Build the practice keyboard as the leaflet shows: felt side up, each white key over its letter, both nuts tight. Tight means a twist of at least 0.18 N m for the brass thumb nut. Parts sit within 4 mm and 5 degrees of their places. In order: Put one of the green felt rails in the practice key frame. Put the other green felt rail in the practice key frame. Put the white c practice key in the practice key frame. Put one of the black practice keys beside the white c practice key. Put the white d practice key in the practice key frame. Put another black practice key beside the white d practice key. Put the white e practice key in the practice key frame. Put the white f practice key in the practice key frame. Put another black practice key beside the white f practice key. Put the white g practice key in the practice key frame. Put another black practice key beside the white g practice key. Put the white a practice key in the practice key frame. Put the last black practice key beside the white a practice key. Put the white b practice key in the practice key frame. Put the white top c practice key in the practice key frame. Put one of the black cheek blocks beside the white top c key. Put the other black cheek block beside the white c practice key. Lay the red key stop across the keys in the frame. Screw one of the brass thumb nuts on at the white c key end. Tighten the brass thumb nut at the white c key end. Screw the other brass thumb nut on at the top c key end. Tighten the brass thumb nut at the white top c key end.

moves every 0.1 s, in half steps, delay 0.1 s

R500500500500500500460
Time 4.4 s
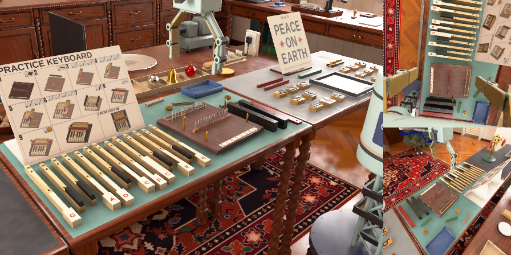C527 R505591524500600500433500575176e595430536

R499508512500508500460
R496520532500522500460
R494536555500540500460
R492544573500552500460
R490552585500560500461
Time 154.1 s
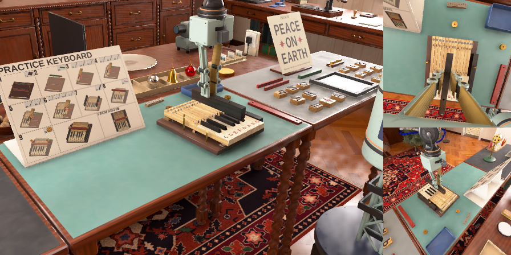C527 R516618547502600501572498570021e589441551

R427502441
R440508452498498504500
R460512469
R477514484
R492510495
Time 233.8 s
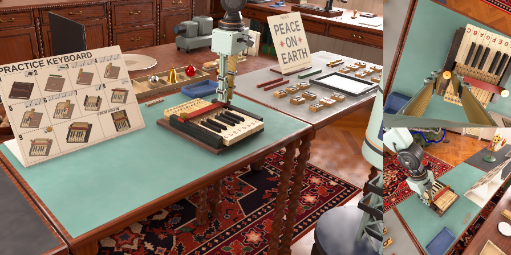C527 R535633575500600500444500417027e588443569

R500500500
hold
R500500500500520500500
R500500500500552500500
R500500500500576500500
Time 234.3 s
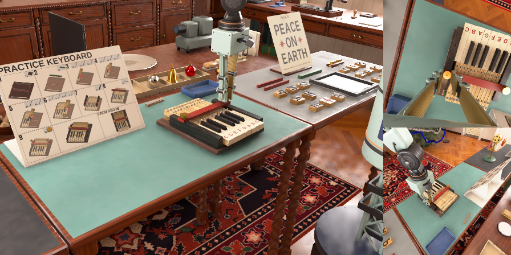C527 R535633575500600500436500423025e588443569

R500500500500582500500
R500500500500584500500
R500500500500584500500
R500500500500584500500
R498500500500584500500
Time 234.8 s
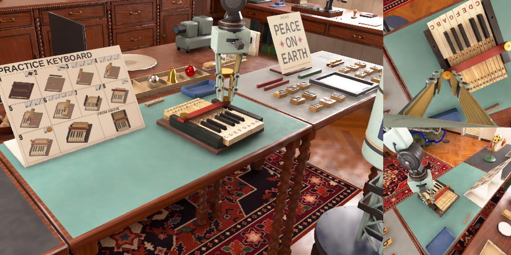C527 R535633575500600500401500487025e588443569

R498500500500584500500
R498500500500584500500
R498500500500584500500
R498500500500584500500
R498500500500584500500
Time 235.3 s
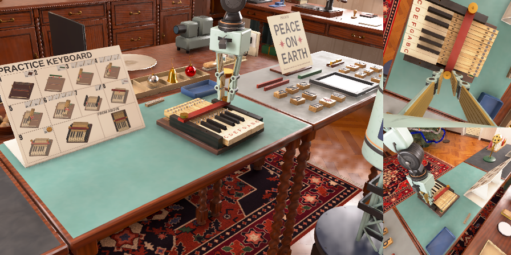C527 R535633575500600500420500560025e588443569

R498500500500584500500
R498500500500584500500
R498500500500584500500
R498500500500584502500
R498500500500584502500
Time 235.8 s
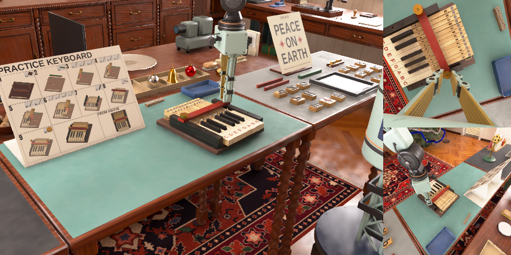C527 R535633575500600500483500599025e588443569

R498500500500584500500
R498500500500584500500
R498500500500584500500
R498500500500584502500
R498500500500584500500
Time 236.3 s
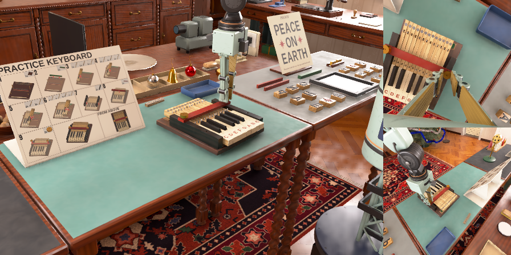C527 R535633575500600500562500579025e588443569

R498500500500584500500
R498500502500584500500
R498500502500584502500
R498500502500584502500
R498498500500584500500
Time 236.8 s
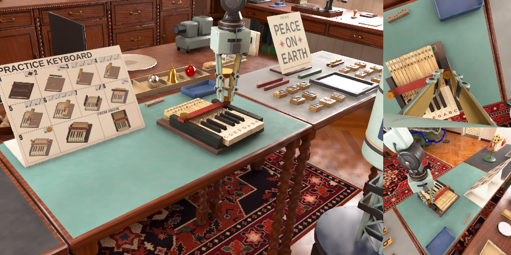C527 R535633575500600500598500522025e588443569

R498498500500584500500
R498498502500584500500
R498498502500584502500
R500498502502584500500
R500498500500584500500
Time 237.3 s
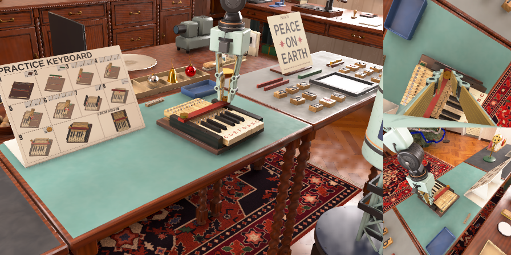C527 R535633575500600500585500448025e588443569

R500498500500584500500
R500498500500584500500
R500498502500584500500
R500498502500566500500
R500498500500534500500
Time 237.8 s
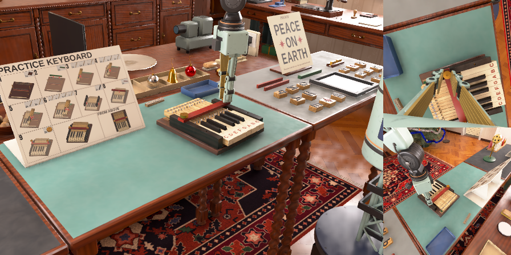C527 R535633575500600500527500404025e588443569

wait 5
R500496500
hold
hold
R500496500500500500510
R500496500500500500509
hold
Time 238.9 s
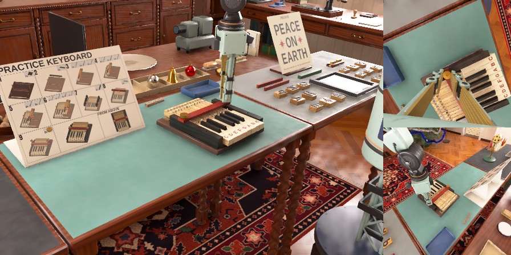C527 R535633575500600500519500402027e588443569

hold
R500502500500482500500
R500502500500450500500
R500500500500424500500
R500500500500416500500
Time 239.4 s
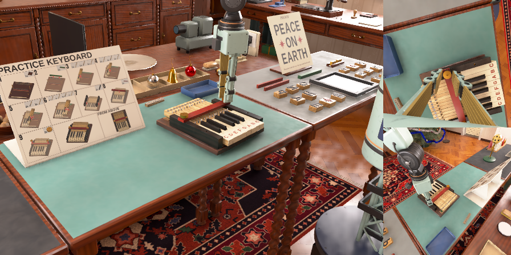C527 R535633575500600500540500409034e588443569

R500500500500416500500
R500500500500416500500
R500500500500416500500
R500500500500416500500
R500500500500416500500
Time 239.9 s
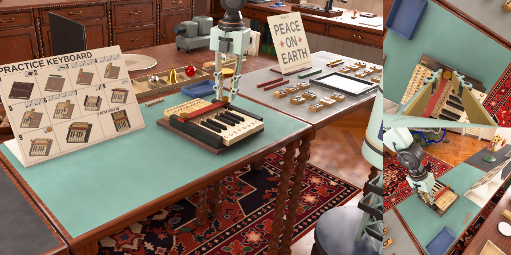C527 R535633575500600500593500462034e588443569

R500500500500416500500
R500500500500416500500
R500500500500416500500
R500500500500416500500
R500500500500416500500
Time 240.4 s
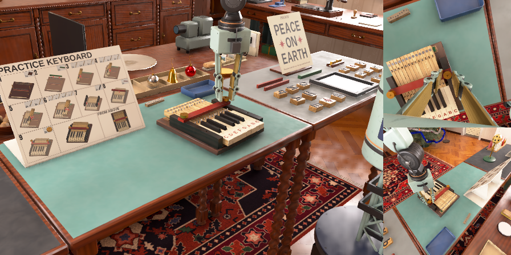C527 R535633575500600500593500537034e588443569

R500500500500416500500
R500500500500416500500
R500500500500416500500
R500500500500416500500
R500500500500416500500
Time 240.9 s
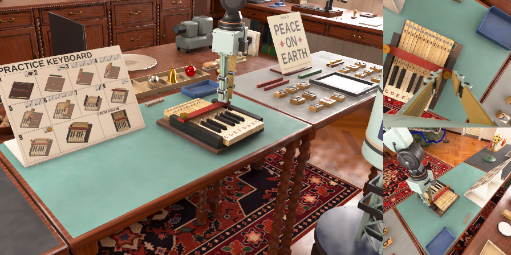C527 R535633575500600500541500591034e588443569

R500500500500416500500
R500500500500416500500
R500500500500416500500
R500500500500416500500
R500500500500416500500
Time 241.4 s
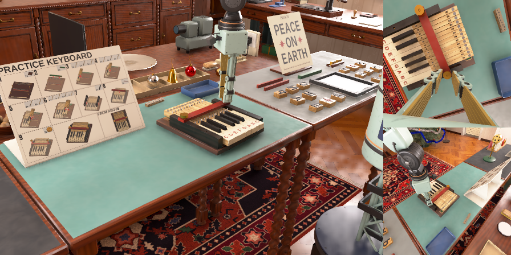C527 R535633575500600500467500594034e588443569

R500500500500416500500
R500500500500418500500
R500500500500416500500
R500500500500416500500
R500500500500416500500
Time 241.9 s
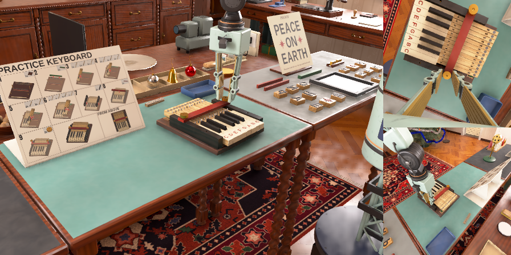C527 R535633575500600500411500545034e588443569

R500500500500416500500
R500500500500416500500
R500500500500416502500
R500500500500416502500
R500500502500416500500
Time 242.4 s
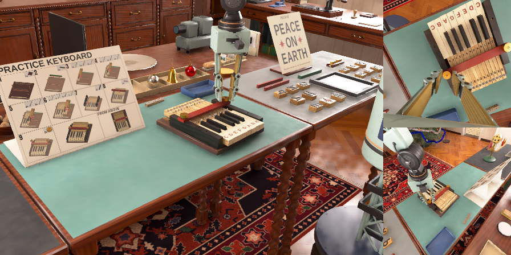C527 R535633575500600500404500471034e588443569

R500500502500416500500
R500500500500416500500
R502500500500436500500
R500500500500468500500
R500500500
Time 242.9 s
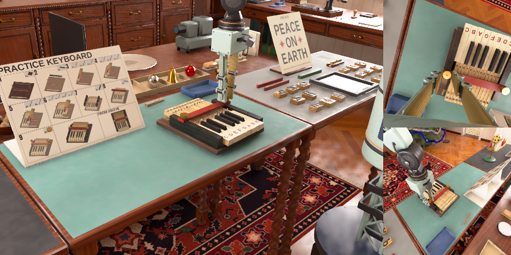C527 R535633575500600500443500418034e588443569

R500500500500500500500
R500500500
R500500500500500500466
hold
hold
hold
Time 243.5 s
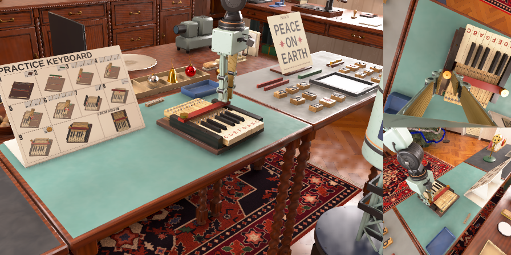C527 R535633575500600500444500417026e588443569

hold
hold
R500500500500518500500
R500500500500552500500
R500500500500576500500
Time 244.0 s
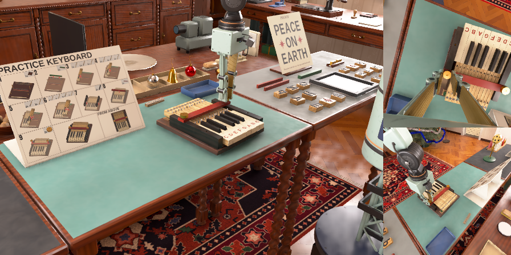C527 R535633575500600500437500423025e588443569

R500500500500584500500
R500500500500584500500
R500500500500584500500
R500500500500584500500
R500500500500584500500
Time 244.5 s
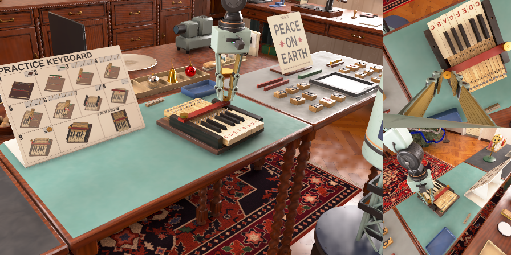C527 R535633575500600500401500487025e588443569

R498500500500584500500
R498500500500584500500
R498500500500584500500
R498500500500584500500
R498500500500584500500
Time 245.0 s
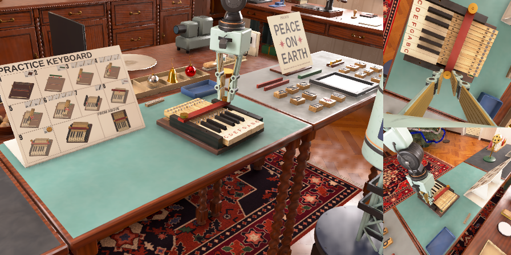C527 R535633575500600500420500559025e588443569

R498500500500584500500
R498500500500584500500
R498500500500584500500
R498500500500584500500
R498500500500584500500
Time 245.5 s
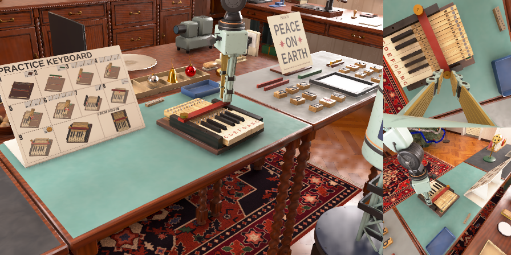C527 R535633575500600500483500599025e588443569

R498500500500584500500
R498500500500584500500
R498500500500584502500
R498500500500584502500
R498500500500584500500
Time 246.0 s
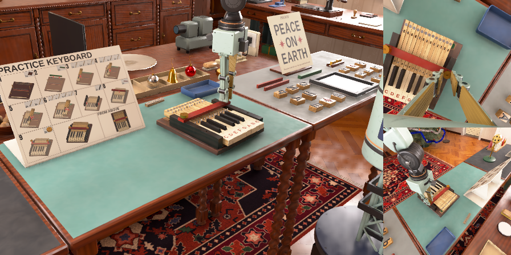C527 R535633575500600500556500583025e588443569

R498500500498584500500
R498500500500584500500
R498498500500584502500
R498498500500584502500
R498498500498584500500
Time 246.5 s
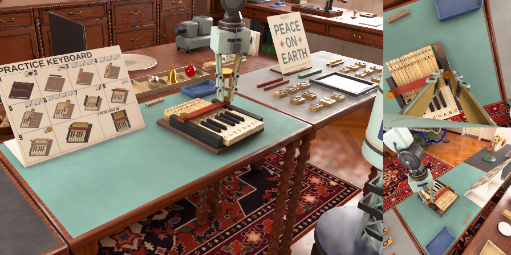C527 R535633575500600500598500522025e588443569

R498498500500584500500
R500498502502584500500
R500498500502584500500
R500498500498584502500
R500498500498584502500
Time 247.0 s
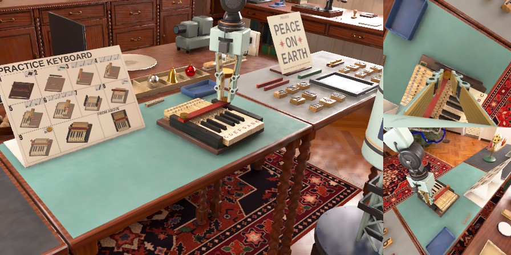C527 R535633575501600501585500448025e588443568

R500498500500584500500
R500498500502584498500
R500498500500584500500
R500498500498566502500
R500498500500534500500
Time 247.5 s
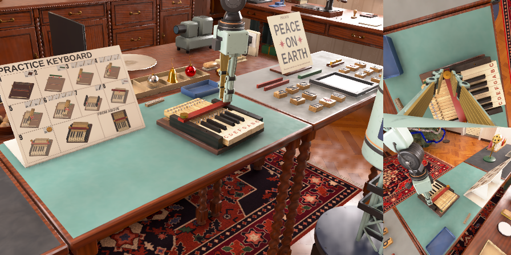C527 R535633575500600500526500404025e588443569

hold
hold
hold
R500498500500500502510
R500498500500500500509
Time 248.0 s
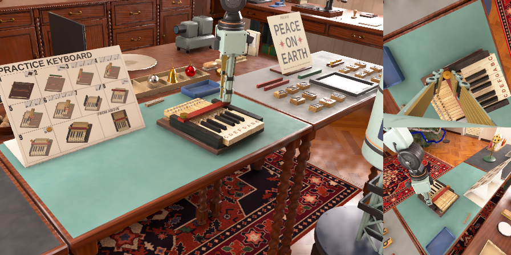C527 R535633575500600500518500402025e588443569

hold
hold
hold
hold
R500502500500482500500
R500502500500448500500
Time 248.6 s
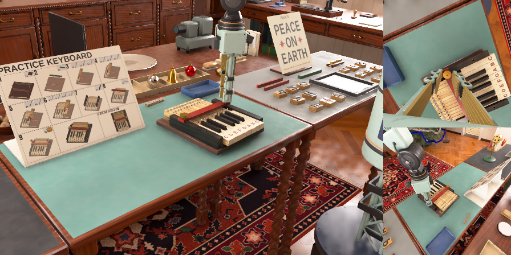C527 R535633575500600500518500402034e588443569

R500500500500424500500
R500500500500416500500
R500500500500416500500
R500500500500416500500
R500500500500416500500
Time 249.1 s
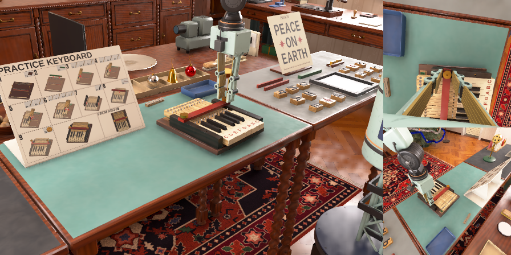C527 R535633575500600500572500431034e588443569

R500500500500416500500
R500500500500416500500
R500500500500416500500
R500500500500416500500
R500500500500416500500
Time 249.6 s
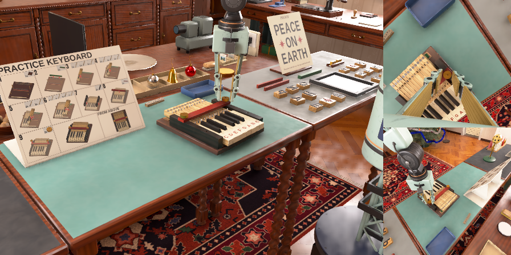C527 R535633575500600500600500500034e588443569

R500500500500416500500
R500500500500416500500
R500500500500416500500
R500500500500416500500
R500500500500416500500
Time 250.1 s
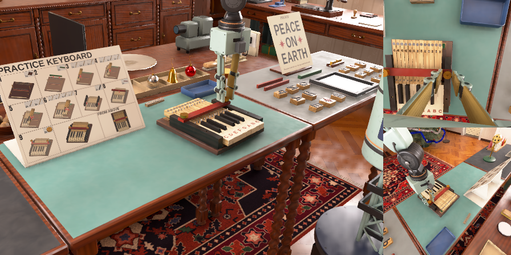C527 R535633575500600500572500569034e588443569

R500500500500416500500
R500498500500416500500
R500500500500416500500
R500500500502416500500
R500500500502416500500
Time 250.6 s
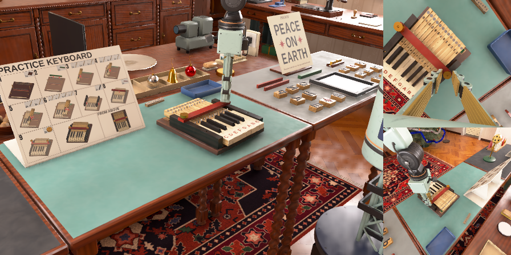C527 R535633575500600500504500600034e588443569

R500500500500416500500
R500502502500416500500
R500500500500418500500
R500498500500418500500
R500500500500416500500
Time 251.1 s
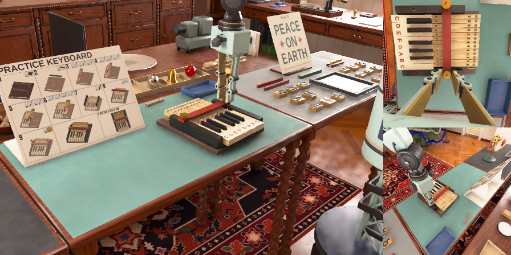C527 R535633575500600500434500575034e588443569

R500500500500416500500
R500500500500416500500
R500500500500416500500
R500500500500416500500
R500500500500416500500
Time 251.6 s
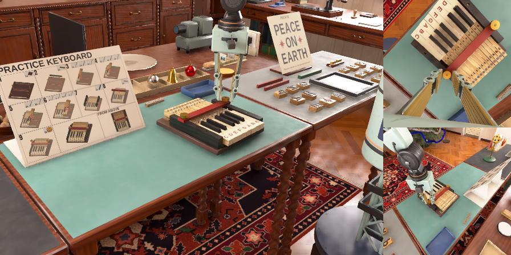C527 R535633575500600500400500509034e588443569

R500500500500416500500
R500500500500416500500
R500500500500416500500
R500500500500416500500
R500500500500436500500
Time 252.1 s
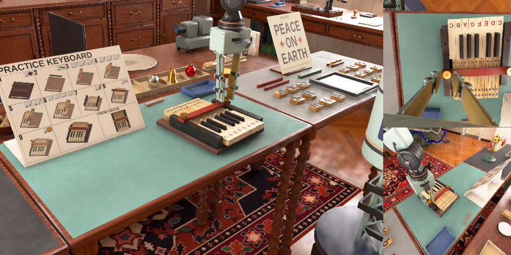C527 R535633575500600500422500437034e588443569

R500500500500468500500
hold
R500500500500500500500
hold
R500500500500500500466
hold
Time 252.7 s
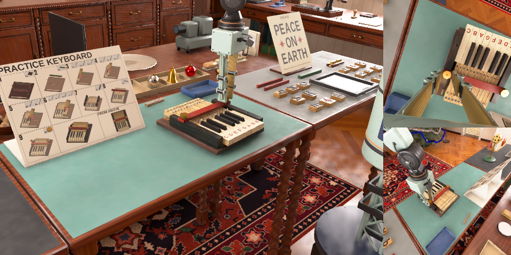C527 R535633575500600500444500417034e588443569

hold
hold
hold
hold
R500500500500518500500
R500500500500552500500
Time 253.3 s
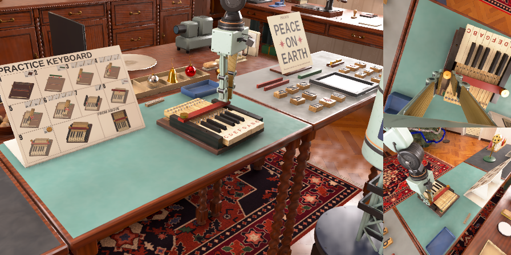C527 R535633575500600500444500417025e588443569

R500500500500576500500
R500500500500584500500
R500500500500584500500
R500500500500584500500
R500500500500584500500
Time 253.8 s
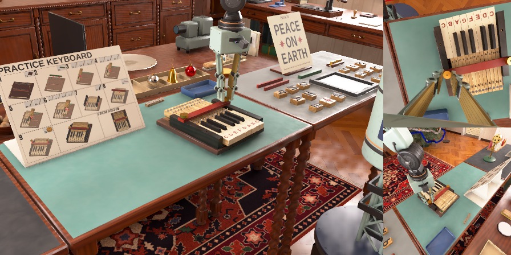C527 R535633575500600500406500465025e588443569

R500500500500584500500
R500500500500584500500
R500500500500584500500
R498500500500584500500
R498500500500584500500
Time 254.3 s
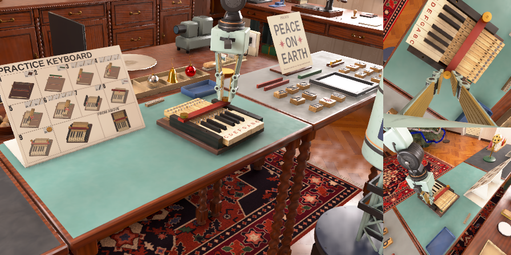C527 R535633575500600500408500540025e588443569

R498500500500584500500
R498500500500584500500
R498500500500584500500
R498500500500584500500
R498500500500584500500
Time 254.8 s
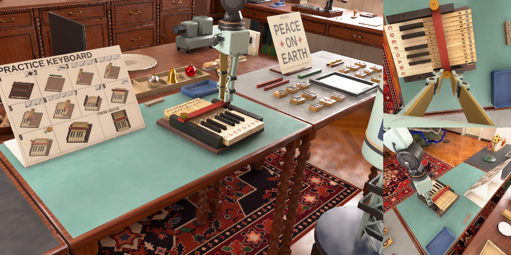C527 R535633575500600500461500592025e588443569

R498500500500584500500
R498500500500584500500
R498500500500584500500
R498500500500584500500
R498500500500584500500
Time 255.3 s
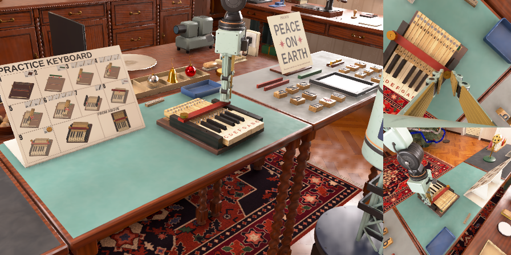C527 R535633575500600500536500593025e588443569

R498500500500584500500
R498500500500584500500
R498500500500584500500
R498500500500584500500
R498500500500584500500
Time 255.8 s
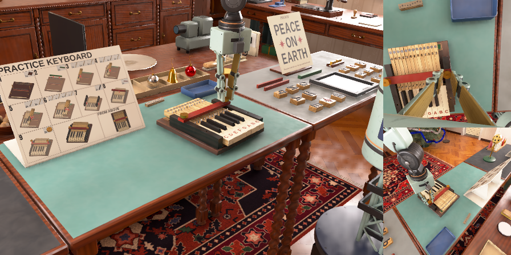C527 R535633575500600500590500543025e588443569

R498500500500584500500
R498500500500584500500
R498500500500584500500
R500500500500584500500
R500500500500584500500
